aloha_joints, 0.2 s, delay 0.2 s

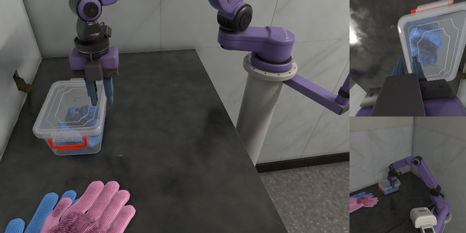R joints 41 -44 34 88 0 57 -59, 528 -70 106, 1 0 -100, 88 -48 1, 26. Camera 680 451 495, -44 -62 -65, -83 56 2
[0.722, -0.765, 0.599, 1.544, 0.003, 0.991, -1.034, 0.28]

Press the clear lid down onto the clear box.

[0.711, -0.746, 0.588, 1.514, 0.002, 1.033, -1.015, 0.53]
